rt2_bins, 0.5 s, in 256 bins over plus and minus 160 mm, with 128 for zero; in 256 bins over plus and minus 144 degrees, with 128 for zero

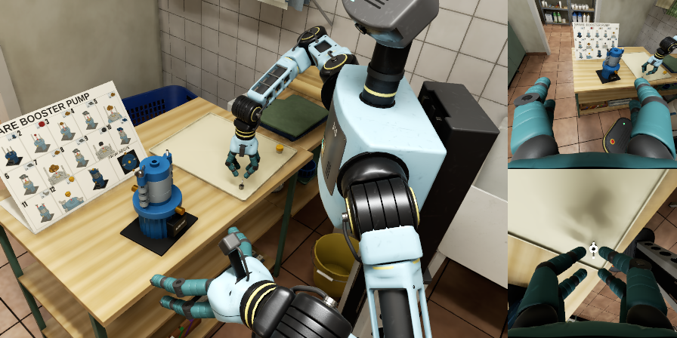R 304 -304 859, 0 -1 -100, -100 9 0, 16, tips 19 -16 131, 19 16 131, -19 16 131, -19 -16 131. L 339 334 1183, 59 -68 -43, -73 -68 8, 112, tips 19 66 131, 19 -66 131, -19 -66 131, -19 66 131. Base. Camera 287 711 1670, -1 -78 -62, -100 -4 8

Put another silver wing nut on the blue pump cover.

0 128 129 115 128 128 128 218 128 128 128 128 128 128 128 128 128 128 128 128 128 128 128 128 128 128 0 128 128 128 128 128 128 128 128 128 128 128 128 128 128 128
